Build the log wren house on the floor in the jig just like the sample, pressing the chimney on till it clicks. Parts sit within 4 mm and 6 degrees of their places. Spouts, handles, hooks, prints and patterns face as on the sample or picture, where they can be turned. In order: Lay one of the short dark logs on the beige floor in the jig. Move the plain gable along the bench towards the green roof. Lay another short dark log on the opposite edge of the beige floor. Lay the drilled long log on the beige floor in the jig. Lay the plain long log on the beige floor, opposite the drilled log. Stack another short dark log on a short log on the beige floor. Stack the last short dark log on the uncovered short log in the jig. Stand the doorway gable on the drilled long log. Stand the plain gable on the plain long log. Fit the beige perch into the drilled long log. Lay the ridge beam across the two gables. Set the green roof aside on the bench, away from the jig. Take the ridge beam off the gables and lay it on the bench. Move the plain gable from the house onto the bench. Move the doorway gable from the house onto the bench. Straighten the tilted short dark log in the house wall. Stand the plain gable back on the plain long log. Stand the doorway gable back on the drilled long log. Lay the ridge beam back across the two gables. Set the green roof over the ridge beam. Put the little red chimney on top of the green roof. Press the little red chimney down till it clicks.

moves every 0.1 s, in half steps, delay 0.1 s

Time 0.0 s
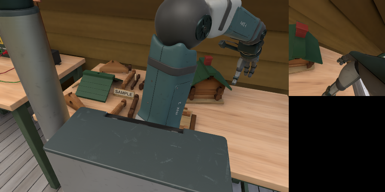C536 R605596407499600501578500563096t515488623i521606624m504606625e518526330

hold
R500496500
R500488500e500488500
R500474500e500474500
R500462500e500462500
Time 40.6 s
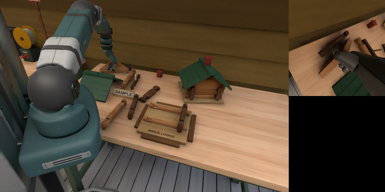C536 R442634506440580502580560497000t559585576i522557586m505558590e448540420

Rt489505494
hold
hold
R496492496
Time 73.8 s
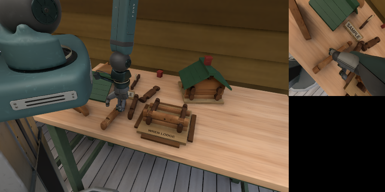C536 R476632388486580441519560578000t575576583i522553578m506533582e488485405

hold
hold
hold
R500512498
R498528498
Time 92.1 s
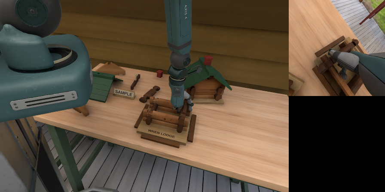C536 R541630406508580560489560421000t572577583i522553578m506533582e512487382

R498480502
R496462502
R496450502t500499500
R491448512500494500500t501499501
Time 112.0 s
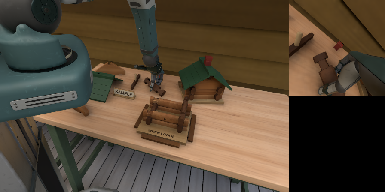C536 R525642466502600498551500586028t528494623i520538613m504536601e492509410

hold
Ri500500499m501498495
Rm501497494
Rm502496494
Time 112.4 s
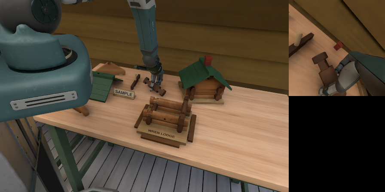C536 R525642466502600498551500586027t526494623i520537612m505536599e492509410

Rm502496494
hold
Rm500500501
Rm499502504
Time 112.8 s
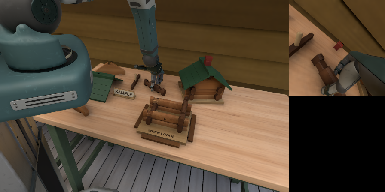C536 R525642466502600498551500586021t522498623i520538612m507532591e492509410

Rm499502504
hold
Rm500501501
hold
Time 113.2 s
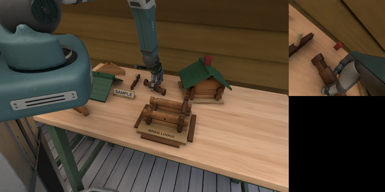C536 R525642466502600498551500586022t522499623i520538612m506534595e492509410

hold
R500498498
R498498496
R496496496
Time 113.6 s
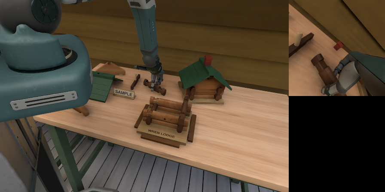C536 R525642466502600498551500586022t522499623i520538612m506534596e492509410

R496496496
hold
hold
hold
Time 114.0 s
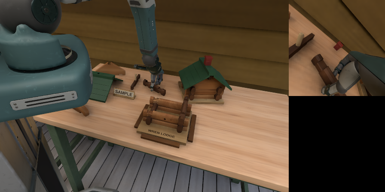C536 R524642465502600498551500586022t522499623i520538612m506534596e492508410

Rt492501502
hold
Rt494499501
Rt497494499
Rt497494499
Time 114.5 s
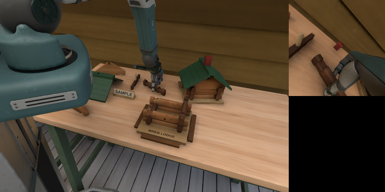C536 R524641465502600498551500586023t514498625i520538612m506534596e492508410

Rt498493498
R498500500t499495498
Rt500497499
hold
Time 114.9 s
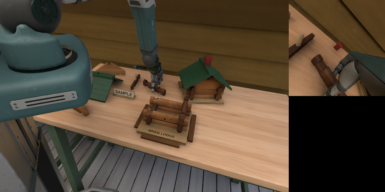C536 R524642465502600498551500586031t512490623i520538612m506534596e492508410

hold
R502496502
R504492502
R504480502
R504468502
R504458502500502502500
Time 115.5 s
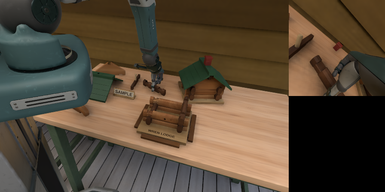C536 R524640465502600498551500586032t512489623i520538612m506534596e492506410

R502460500498506506500
R502474500493512512500
R504492502491516518500
R504504502489520522500
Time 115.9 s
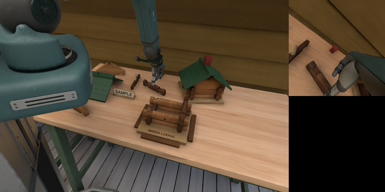C536 R525632466498600497555504584032t512489623i520538612m506534596e492500409

R504510500489522522500
R504508500491520518500
R502506500493514512500
hold
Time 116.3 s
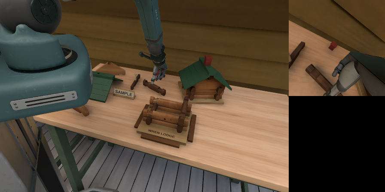C536 R525634466482598491565519573032t512489623i520538612m506534596e493502409

hold
hold
Rt505503502i500505503m500501501
Rt531521503i500528512m499511513
Rt556550491i503565510m498551533
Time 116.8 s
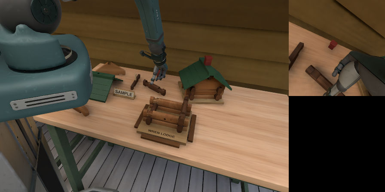C536 R525634466480598490566521572032t513490623i520539612m506534596e493502409

Rt555575471i506590486m498589523
Rt521585455i506573473m500601488
Rt489566460i503533481
Ri501509492
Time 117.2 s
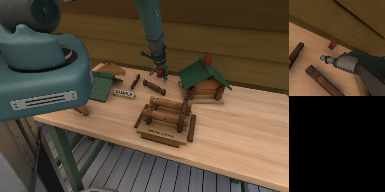C536 R525634466480598490566521572046t580566597i525631609m504623624e493502409

Rt487513493i500498501m500507494
Rt495502500i499484509m500492507
Rt501498502i498461511m500467516
Rt503496503i498454502m500447510
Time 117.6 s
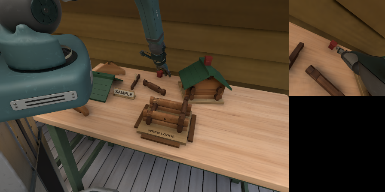C536 R525634466480598490566521572020t560600577i525627609m504645610e493502409

Rt505496502i498463493m500452499
Ri499482494m500471494
Ri500493497
Ri500497498m500493497
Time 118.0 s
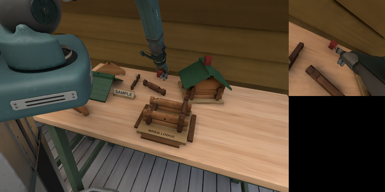C536 R525634466480598490566521572000t564597579i523583607m504591614e493502409

hold
R498498498500504502500i499475479m501471476
R496492496500508504500
R490484494500514508500i501483481m499481479
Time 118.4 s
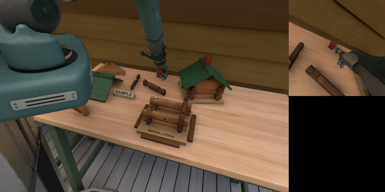C536 R525634466480597490567521572000t565596579i522571600m506575606e493502409

R484476491499522512500t499500500i501499499m499499498
R479474487499528516500t498500500i500499498m499499498
R477472487497532518500t497501500i501498497m499498497
R475472487497534520500t496502499
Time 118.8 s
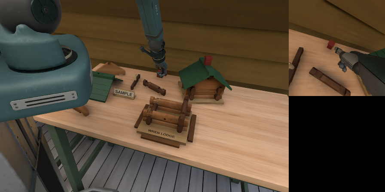C536 R521629464471595494574527561000t564596579i522557585m504558589e492497408

R476472489497536518500t495502499i500498496m500497495
R476474489497536518500t495502499i500499496m499498496
R476478489495536518500t505498501i501502499m499497496
R478480491495536516500
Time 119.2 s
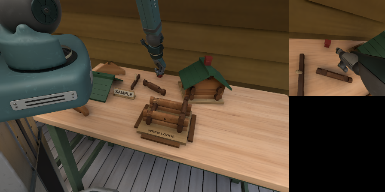C536 R515623462457590503584539538000t558599578i523551577m505556583e489490406

R478488491495536516500i501502502m499498499
R480492493495536514500m498498499
R480494495493536514500i501503502
R482496495493536514500m497499499
